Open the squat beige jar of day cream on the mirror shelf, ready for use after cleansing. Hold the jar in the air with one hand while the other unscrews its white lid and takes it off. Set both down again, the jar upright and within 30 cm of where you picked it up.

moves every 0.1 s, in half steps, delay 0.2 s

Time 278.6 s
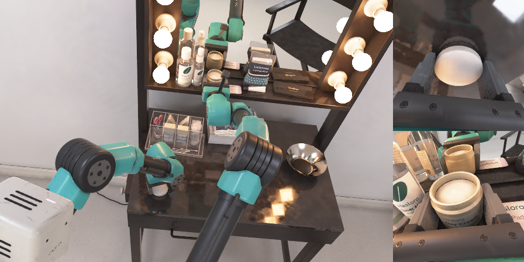C548 R539716510497507600600500503064 L496795432500600500406500466065

hold
hold
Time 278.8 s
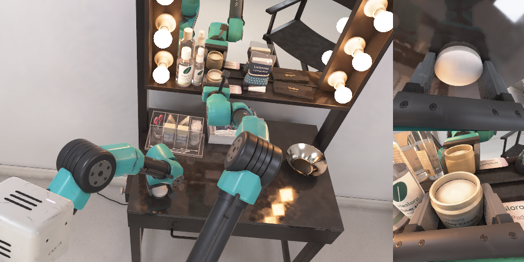C548 R539716510497507600600500503064 L496796432501600500406501466065

R500504500500500500510 L499512498501500502514
R500504500500500500505
hold
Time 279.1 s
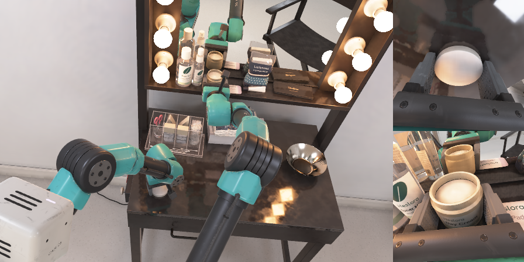C548 R539716510497507600600500503065 L496796432501600500406501466066

hold
hold
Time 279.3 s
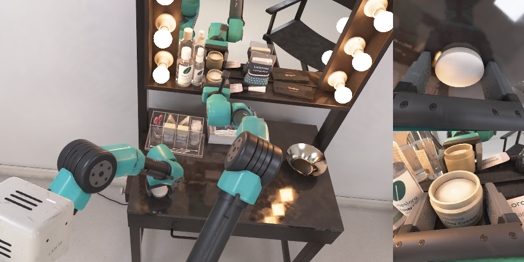C548 R539716510497507600600501503069 L497797432500600500406500466079

L494508499500500500500
R499496496 L494498499
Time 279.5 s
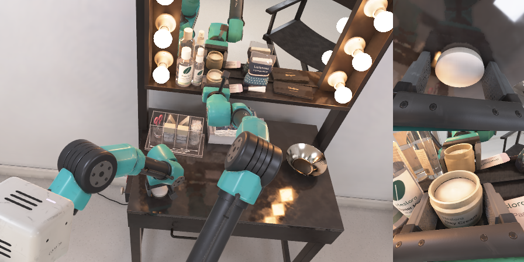C548 R539716510497507600600500503069 L497797432500600500406500465079

R499492486 L496484498
R500490477 L499460498502500496500
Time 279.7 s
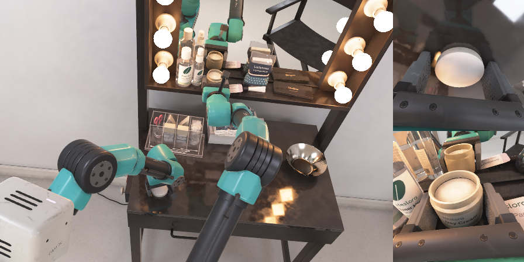C548 R539716510497507600600500503069 L496797432500600500406500465079

R499490473 L498438494506500488500
R498488461 L494434489511500482500
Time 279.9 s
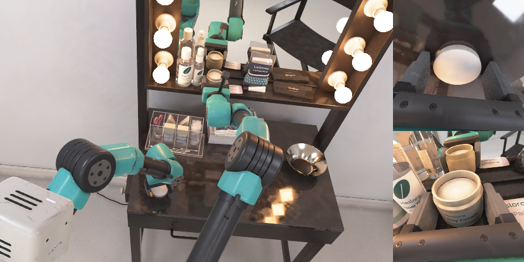C548 R539715508497507600600500503069 L496794432500600500406500465079

R497488447 L495442484515500473500
R497482434 L493450480517500467500
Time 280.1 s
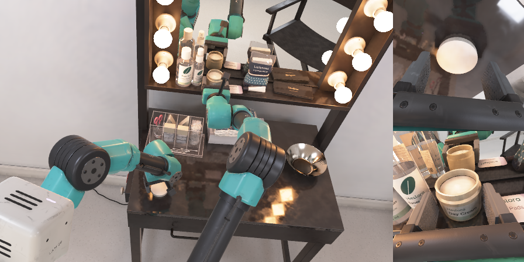C548 R539714503497507600600500503069 L495786431508600504407509465079

R497472424497498500500 L490452480517500467500
R497462424 L490454480517500469500
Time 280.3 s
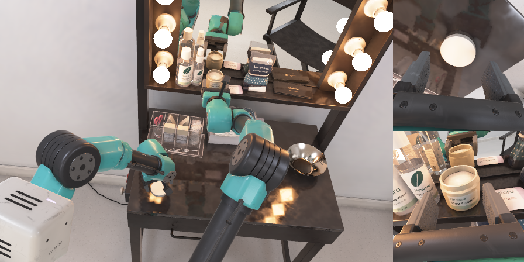C548 R539713498497507600600500503069 L495781429516598509408519466079

R499460436496500498500 L494458482515500471500
R498468451 L495466486513500475500
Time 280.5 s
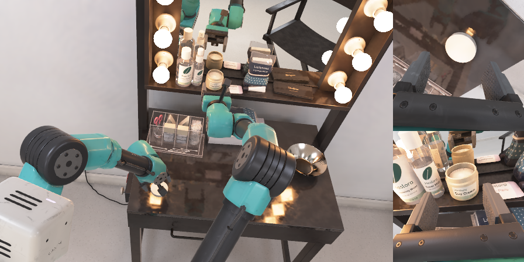C548 R538709489496508600600500504069 L494776427529595515411532468079

R499474463497500500500 L496474488509500483500
R499486478 L498486494506500491500
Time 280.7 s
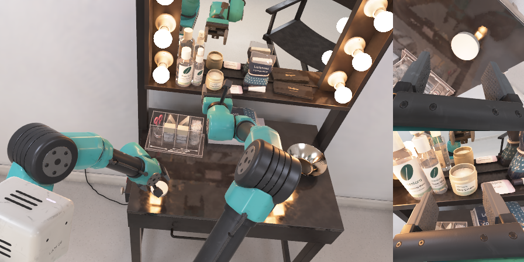C548 R538705483497509600600500503069 L493772425538590521415543470079

R500492490498500501500 L500494497
hold
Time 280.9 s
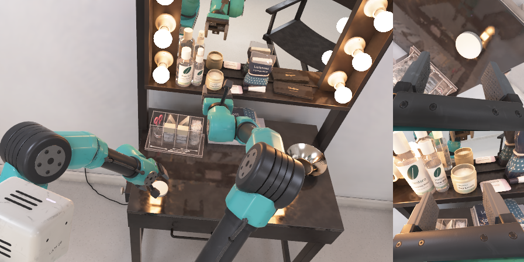C548 R538702479497510599600500503069 L493769424543587523418549471079

hold
hold
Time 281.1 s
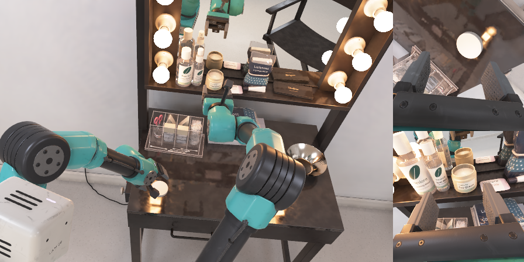C548 R538702479497511599600500503069 L493769424544587524418549471079

hold
hold
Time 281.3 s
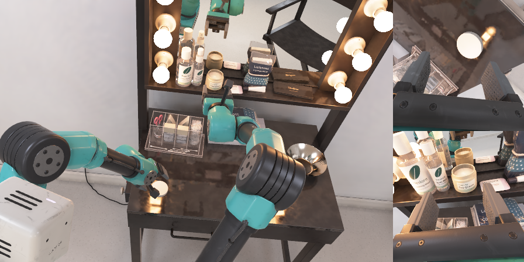C548 R538702479497511599600500503069 L493769424544587524418549471079

hold
hold
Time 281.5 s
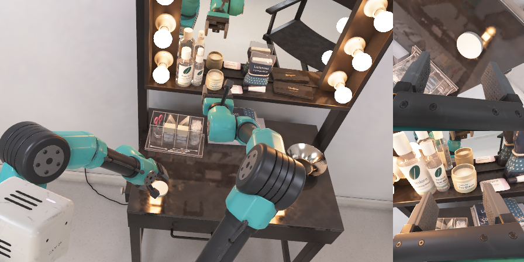C548 R538702479497511599600500503069 L493769424544587524418549471079

hold
hold
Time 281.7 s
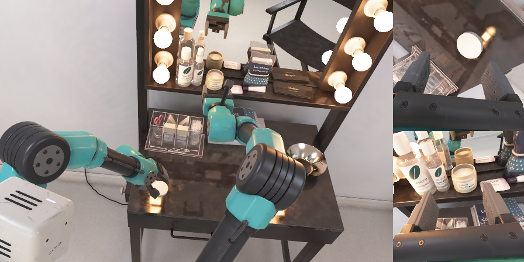C548 R538702479497511599600500503069 L493769424544587524418549471079

hold
hold
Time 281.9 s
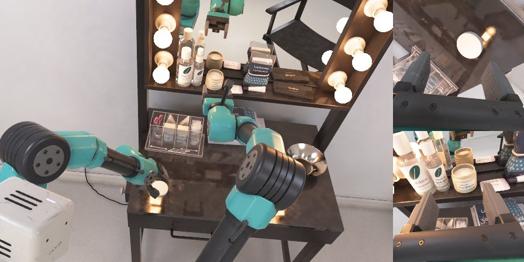C548 R538702479497511599600500503069 L493769424544587524418549471079

done
